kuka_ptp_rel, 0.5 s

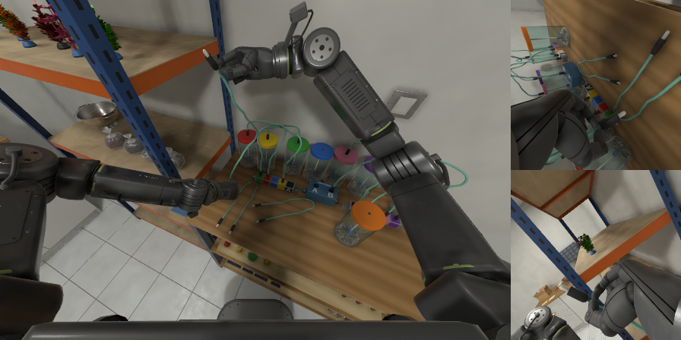R joints 76 22 -47 87 113 -55 49, 506 75 543, -56 80 -21, 82 58 0, 0, tips 14 32 91, 16 44 93, 5 38 52, -8 36 47, -18 36 42. L joints 91 43 -126 119 9 -34 7, 504 98 145, 79 11 -61, 9 95 28, 0, tips 15 -29 91, 16 -44 92, 5 -36 56, -8 -34 51, -17 -33 46. Torso joints 854. Base. Head 0 49. Camera 133 1 672, 66 0 -75, 0 -100 0

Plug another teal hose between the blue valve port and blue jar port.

R: PTP_REL {A1 -0.12, A2 1.09, A3 0.09, A4 0.65, A5 -0.32, A6 -1.52, A7 -2.45}
R: GRIP(0.6)
L: PTP_REL {A1 0.31, A2 1.04, A3 0.20, A4 -0.03, A5 -0.21, A6 1.24, A7 -0.02}
L: GRIP(0.2)
L: SET_middle({middle_x 0.1, middle_y -1.1, middle_z -2.3})
L: SET_ring({ring_x 0.2, ring_y -0.3, ring_z -2.5})
L: SET_little({little_x -0.4, little_y -1.1, little_z -1.4})
